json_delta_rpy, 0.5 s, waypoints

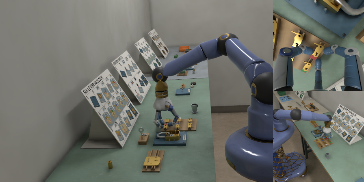R 318 -447 14, -1 0 -100, 92 -39 -1, 31, tips 0 -24 132, 21 12 132, -21 12 132. Base. Camera 707 1006 617, -18 -95 -27, -97 21 -10

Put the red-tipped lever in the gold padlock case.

{"arm": {"position": {"x": 0.1, "y": 0.0, "z": -0.5}, "rotation": {"roll": -0.1, "pitch": 0.4, "yaw": -0.8}, "grip": 0.08, "thumb": {"thumb_x": 0.0, "thumb_y": 7.8, "thumb_z": -0.5}, "index": {"index_x": -7.0, "index_y": -4.0, "index_z": -0.5}, "middle": {"middle_x": 7.0, "middle_y": -3.5, "middle_z": -0.5}}, "base": {"forward": 0.2, "left": 0.4, "turn_left": 0.0}}
